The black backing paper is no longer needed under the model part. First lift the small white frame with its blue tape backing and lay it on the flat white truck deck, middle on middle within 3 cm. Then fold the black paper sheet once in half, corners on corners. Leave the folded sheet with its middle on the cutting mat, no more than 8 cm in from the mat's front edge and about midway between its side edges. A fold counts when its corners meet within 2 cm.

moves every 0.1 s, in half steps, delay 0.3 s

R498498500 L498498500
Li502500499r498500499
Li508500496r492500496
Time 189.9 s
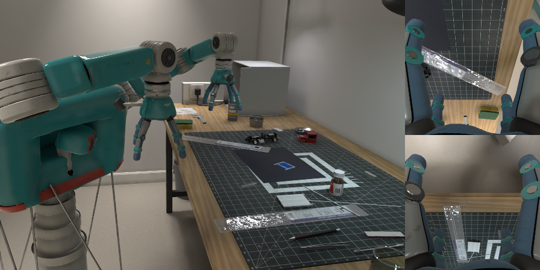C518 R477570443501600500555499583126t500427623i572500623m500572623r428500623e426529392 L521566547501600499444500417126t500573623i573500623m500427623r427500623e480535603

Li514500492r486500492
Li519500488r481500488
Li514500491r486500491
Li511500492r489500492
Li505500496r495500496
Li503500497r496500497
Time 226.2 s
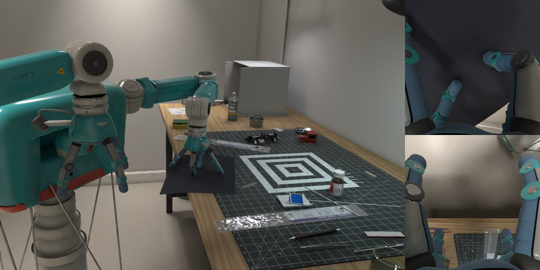C518 R453569397501600500555500583126t500427623i572500623m500572623r428500623e393533360 L500615510500600500473500404043t500526622i587500616m500470622r413500616e506555582

Lt500502501r497500497
Li503500498r497500497
hold
L500496502i502500499
L505482503i501500499m500500501r496500496
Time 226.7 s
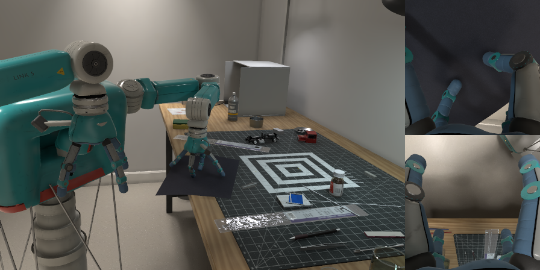C518 R453569397501600500555500583126t500427623i572500623m500572623r428500623e393533360 L500615507500600501464500407043t500526622i591500612m500470622r410500614e508557579

L516472509500496500500
L543476520500488500500t500509500i503500497m500493500r496500497
L568488531498482498500
L575494535498480498500t500507500
L568498533500482500500r497500497
L543512520500488500500r497500497
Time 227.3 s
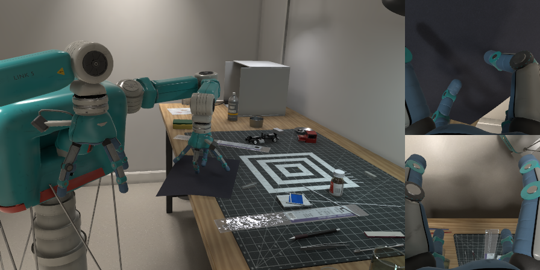C518 R453569397501600500555499583126t500427623i572500623m500572623r428500623e393533360 L505611509500600501468500405048t500530623i594500611m500469623r409500613e506554581

L518524508
L502518502r498500498
L498504500
Lm500500501
Lr498500498
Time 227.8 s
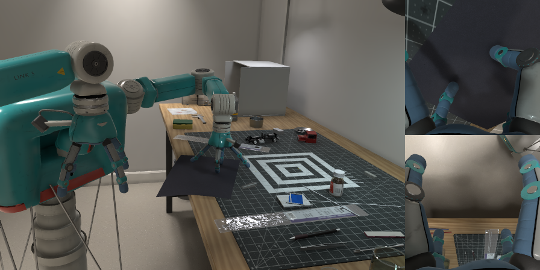C518 R453569397501600500555500583126t500427623i572500623m500572623r428500623e393533360 L520614516500600499480499402060t500536623i596500608m500463623r407500611e503553586

Lt500501501
L498502500r498500498
L498502500500500500500m500500501r498500498
L498504500t500501500
hold
L498504498
L497504486500506500500r496500497
L496504472500514500500
L495504466500516500500
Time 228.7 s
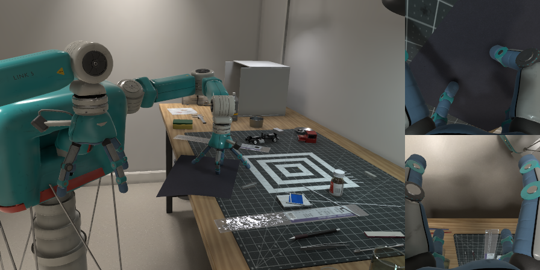C518 R453569397501600500555499583126t500427623i572500623m500572623r428500623e393533360 L520614516500600500480500402060t500536623i596500608m500463623r410500614e503553586

L495504464498516500500t500502501m500502500r497500497
L493504467498516502500t500503501m500503500r497500497
L493504469500514502500r497500497
L496504480500510500500t500504501
Lm500504500
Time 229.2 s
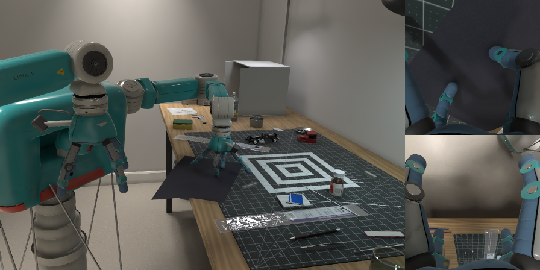C518 R453569397501600500555500583126t500427623i572500623m500572623r428500623e393533360 L519614509501600500469501405060t500535623i596500608m500461623r407500611e507556580

hold
Lt500504501
L500494500t500504501
L498478500m500504500
L493462495502500500500t500501500m500501500
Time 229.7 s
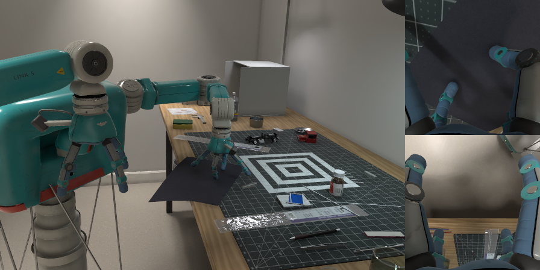C518 R453569397501600500555500583126t500427623i572500623m500572623r428500623e393533360 L519614505501600500464501407060t500536623i596500608m500462623r407500611e509558577

L478460472511500496500t500498500m500499500
L463470449521500492500t500498499
L453484430528500488500m500498500e536496380
L445492422534500487500e529474355
L442494418534500485500e512458342
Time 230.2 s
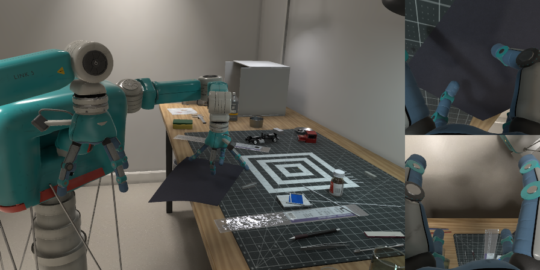C518 R453569397501600500555500583126t500427623i572500623m500572623r428500623e393533360 L516607501502600506464506407060t500538624i596500608m500465623r407500611e511557573

L442496420534500485500e493452342
L443498422534502487500e472446338
L443498422534502487500e455450342
Re500502500 L448494427530500488500e440458359
L454498438526500488500e434472381
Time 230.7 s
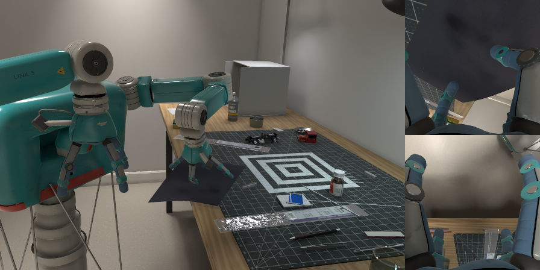C518 R453569397501600500555500583126t500427623i572500623m500572623r428500623e393533360 L501606480514592537467540414061t500537623i596500608m500463623r407500611e516549534

L465496452519500492500e441476412
L475498468513500495500e456484444
L487498484e475492470
hold
hold
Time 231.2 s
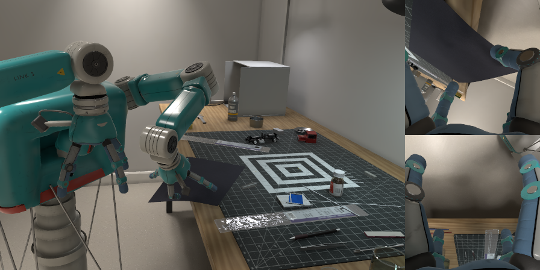C518 R453569397501600500555499583126t500427623i572500623m500572623r428500623e393533360 L490605463523578559472563428061t500537623i596500608m500463623r407500611e500539498

hold
L494520499e494504491
L492542500e486506481
L495546507
L500538520500500498500
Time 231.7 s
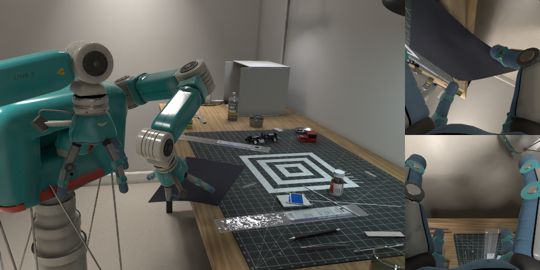C518 R453569397501600500555500583126t500427623i572500623m500572623r428500623e393533360 L489606462523577560472564428061t500537623i596500608m500463623r407500611e497538494

L507520535
L515504544
L519498549
L518496547
L511484532
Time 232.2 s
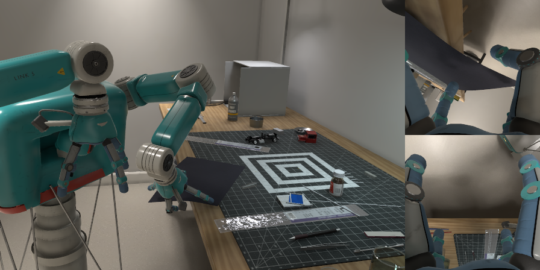C518 R453569397501600500555499583126t500427623i572500623m500572623r428500623e393533360 L489616467524577560472564429061t500537623i596500608m500463623r407500611e498540494

L506470517
L502464508
L499464504
L498464502
L498466500
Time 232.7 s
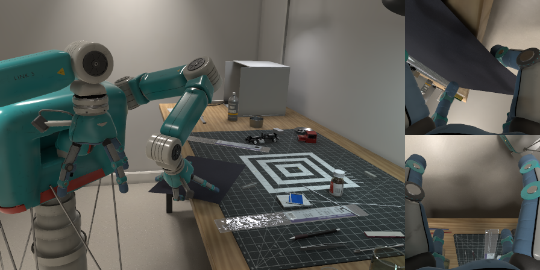C518 R453569397501600500555499583126t500427623i572500623m500572623r428500623e393533360 L493612476524577559472564428061t500537623i596500608m500463623r407500611e503536503

L500478500
L500492500
hold
L498498500
hold
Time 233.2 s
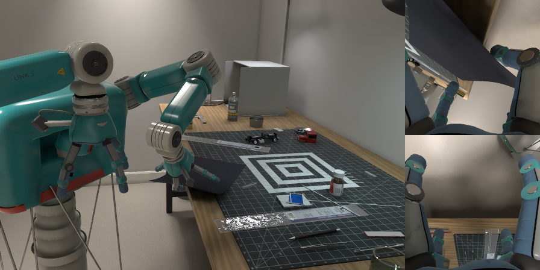C518 R453569397501600500555500583126t500427623i572500623m500572623r428500623e393533360 L493605476524577559472564428061t500537623i596500608m500463623r407500611e502531505

L498498500
L498506500500500502500
L498516502
L498524500
L498528498
L497526496
L495524497
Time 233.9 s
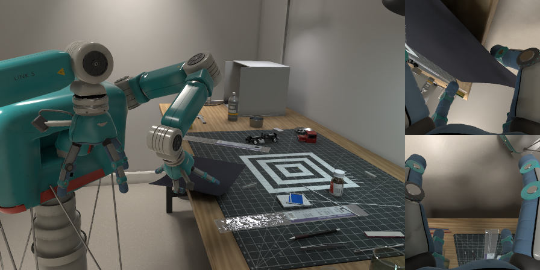C518 R453569397501600500555500583126t500427623i572500623m500572623r428500623e393533360 L493608476523577560472564429061t500537623i596500608m500463623r407500611e502532505

L498520498
L498516500
L498510500
hold
L501498504e498494498
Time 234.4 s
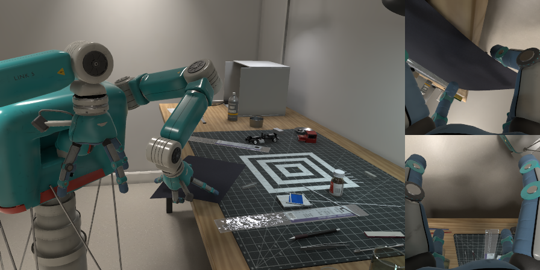C518 R453569397501600500555500583126t500427623i572500623m500572623r428500623e393533360 L492615475523577560472564429061t500537623i596500608m500463623r407500611e503538502

L502498510
L502496512
L503498514
L502498512
L502496510
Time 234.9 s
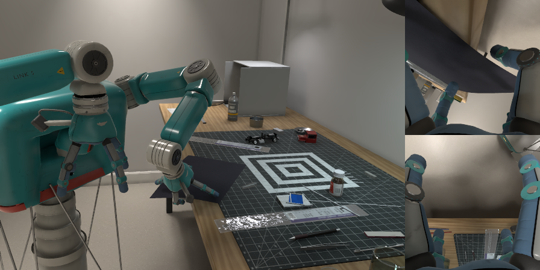C518 R453569397501600500555500583126t500427623i572500623m500572623r428500623e393533360 L492617477523577560472564429061t500537623i596500608m500463623r407500611e503537502

hold
L500498502
hold
hold
hold
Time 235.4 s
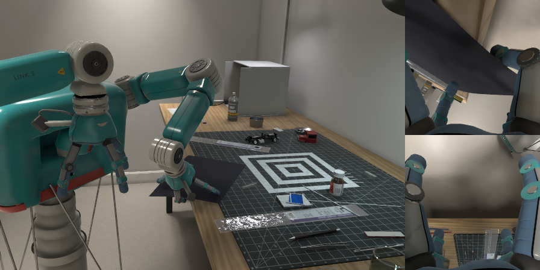C518 R453569397501600500555500583126t500427623i572500623m500572623r428500623e393533360 L493617479523577560472564429061t500537623i596500608m500463623r407500611e504537504

hold
L498482500
L498466502
L498460502
L500462500
L500464500
L498468502502500498500
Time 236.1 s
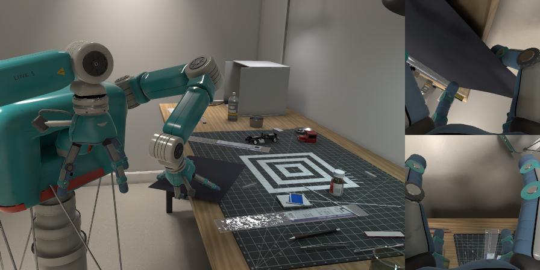C518 R453569397501600500555500583126t500427623i572500623m500572623r428500623e393533360 L493612479523577560472564429061t500537623i596500608m500463623r407500611e504535505

L498480502
hold
L500496500
hold
hold
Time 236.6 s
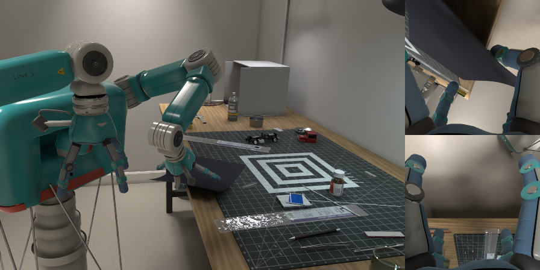C518 R453569397501600500555500583126t500427623i572500623m500572623r428500623e393533360 L493605479524576560472565429061t500537623i596500608m500463623r407500611e503530507

L498494500t500496500m500505499
L498492500
L498490500t500495500m500505500
L498490500t500495500m500504500
L498490500t500496500m500504500
L498490500t500496500m500505500
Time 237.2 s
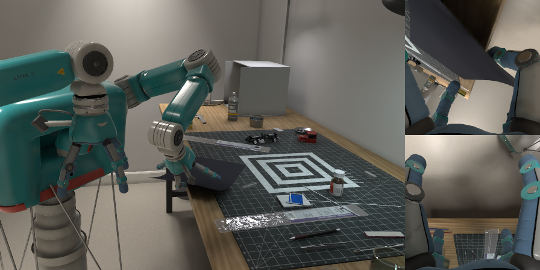C518 R453569397501600500555500583126t500427623i572500623m500572623r428500623e393533360 L493605479524576560472565429054t500534623i596500608m500467623r407500611e503530507

L500490500t500496500m500505500
L500492500t500496500m500504500
L498492500t500496500m500505500
L498490500t500496500m500505500
L498490500t500496500e494486501
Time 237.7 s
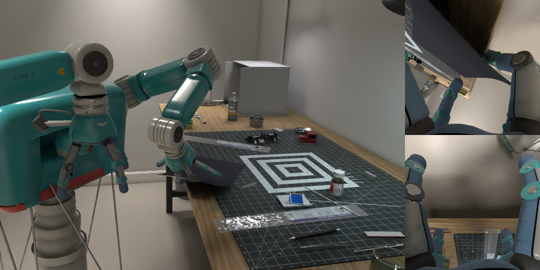C518 R453569397501600500555500583126t500427623i572500623m500572623r428500623e393533360 L494603479524576560472565429041t500527623i596500608m500473623r406500611e503529507

L498490500t500496500m500505500e491484498
L498490500498500500500t500496500m500505500e491484498
L498492500t500496500m500505500e491484498
L498492500t500496500m500505500e494490499
L498490500t500496500m500505500e498496500
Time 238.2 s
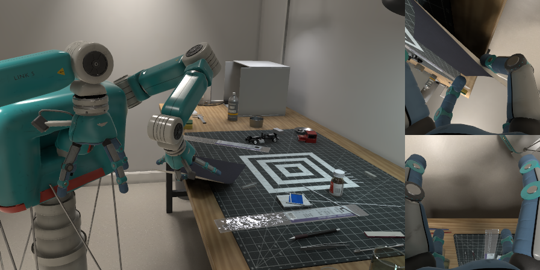C518 R453569397501600500555499583126t500427623i572500623m500572623r428500623e393533360 L493601478524576560472565429029t500521623i596500608m500479623r406500611e501526507

L500490500t500496500m500505500e498496500
L500490500500498500500t500495500m500505500
L498490500t500495500m500505500
L498490500t500495500m500505500
Lt500495500m500506500
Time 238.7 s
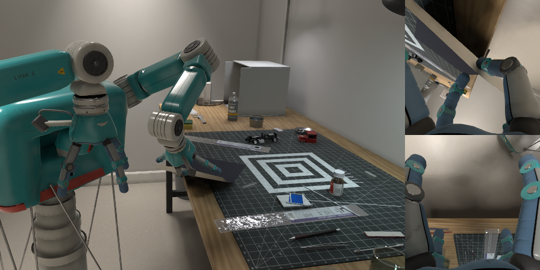C518 R453569397501600500555500583126t500427623i572500623m500572623r428500623e393533360 L493599478524577559472564428016t500515623i596500608m500486623r406500611e500523507

Lt500495500m500506500
Lt500495500m500506500
Lt500495500m500507502
Lt500495500m500507501
Lt500493499m500508499
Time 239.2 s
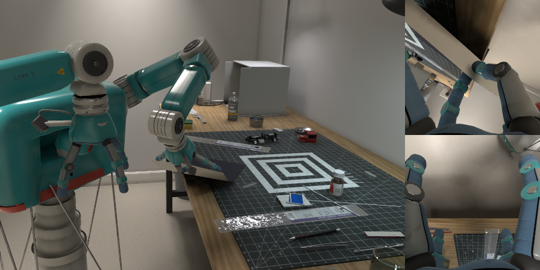C518 R453569397501600500555500583126t500427623i572500623m500572623r428500623e393533360 L493598478523577560473564428001t500507623i596500608m500493624r406500611e500523507

Lt500492499
Lt500482488i498500502m500530482r499500499
Lt500470475i496500504m500547459r502500501
Lt500463463i495500504m500554438r504500504
Lt500463464i495500504m500553439r505500504
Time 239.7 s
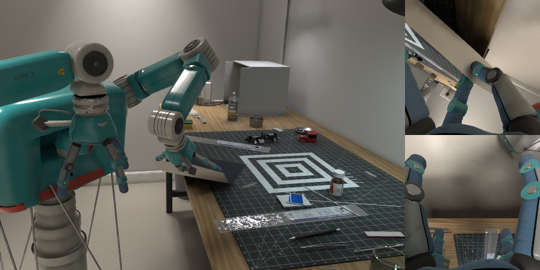C518 R453569397501600500555500583126t500427623i572500623m500572623r428500623e393533360 L493598478523577560473564428000t500505626i596500608m500493628r406500610e500523507

Li495500504r504500503
Li495500504r504500503
Li494500504
Li494500504
Li494500504r502500501
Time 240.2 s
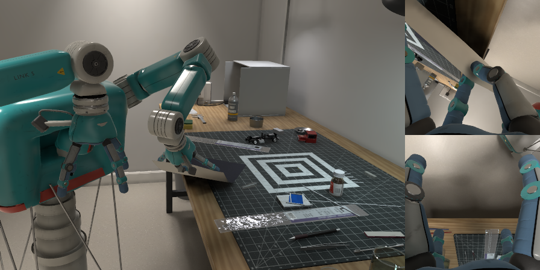C518 R453569397501600500555500583126t500427623i572500623m500572623r428500623e393533360 L493598478523577560473564428000t500506625i590500614m500495627r412500615e500523507

Li494500503
Li496500502
Lr503500502
L500496500i497500502r504500502
L515492495498494500500i496500502
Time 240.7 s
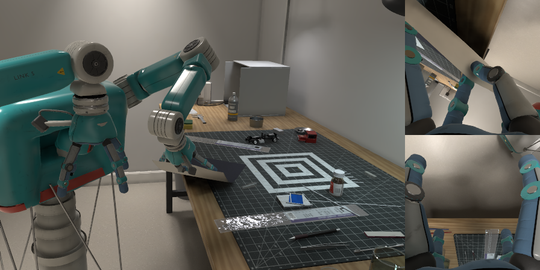C518 R453569397501600500555500583126t500427623i572500623m500572623r428500623e393533360 L493598478523577560473564428000t500506625i580500620m500495627r416500618e500523507

L534486489496486503500i497500501r502500501
L550482485493478504500i499500500r503500501
L558480486488474502500i499500500
L561480491486474501500r503500501
L563480497484474501500r503500501
L562482501482474502500
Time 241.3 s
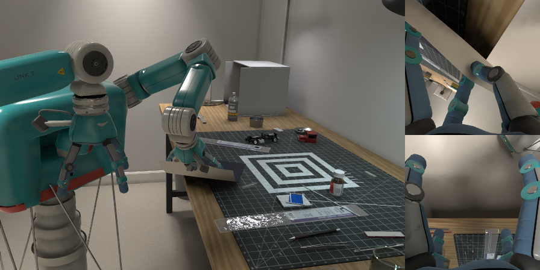C518 R453569397501600500555500583126t500427623i572500623m500572623r428500623e393533360 L500596476516579559479561424000t500506625i576500621m500495627r420500620e501524510

L558484504482474502500
L546486505485478499500
L533490503489486498500
L517494503494492499500t500463465
hold
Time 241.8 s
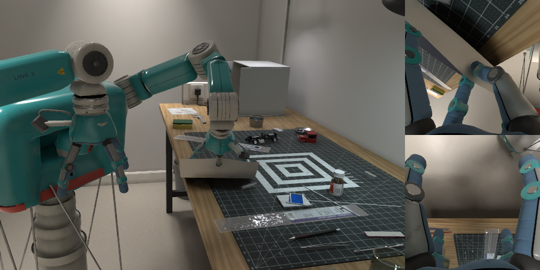C518 R453569397501600500555500583126t500427623i572500623m500572623r428500623e393533360 L517592475500587548499548413000t500506625i576500622m500495627r424500622e506526518

hold
hold
hold
L498494498491500498500
L499492494481498498500
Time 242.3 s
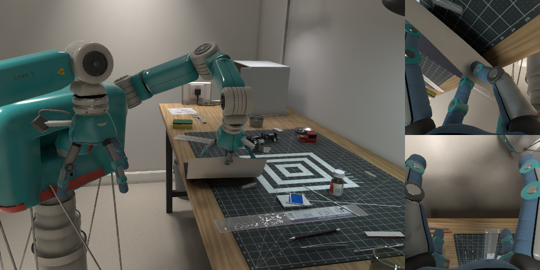C518 R453569397501600500555500583126t500427623i572500623m500572623r428500623e393533360 L522591475497590544506544410000t500506625i576500622m500495627r424500622e507526520

L499492494473494498500
L499492494469494496500
L499490496465496497500
L498492502463496498500e504490569
L496494511463498498500
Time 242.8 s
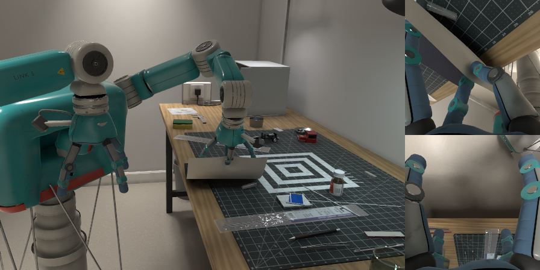C518 R453569397501600500555499583126t500427623i572500623m500572623r428500623e393533360 L522590473498596529509529405000t500506625i576500622m500495627r424500622e508525526

L495494517462500496500
L496494519462500496500
L496494519463500498500
L496494521463500498500
L497496523463500498500
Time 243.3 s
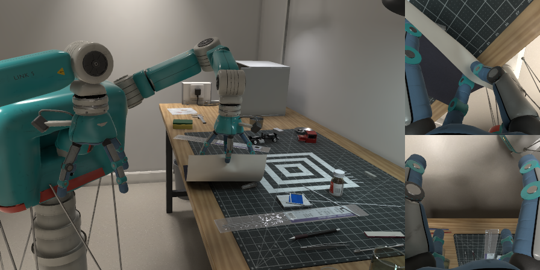C518 R453569397501600500555499583126t500427623i572500623m500572623r428500623e393533360 L522589474501600494511494401000t500506625i576500622m500495627r424500622e509523545

L497496523462500496500
L497496523462500496500
L495498526463500498500
L495498526463500498500
L495498524462500496500
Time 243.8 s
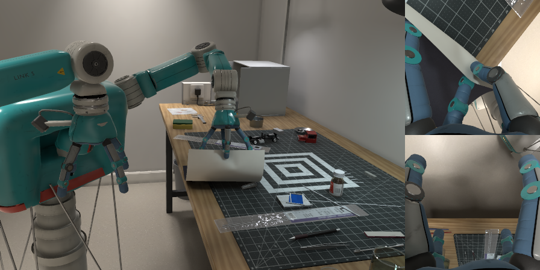C518 R453569397501600500555499583126t500427623i572500623m500572623r428500623e393533360 L521588479505591460510459409000t500506625i576500622m500495627r424500622e505527569

L497500523464500495500
L495500526465500497500
L495502524463502498500
L495502524465502497500
L496500521469500498500
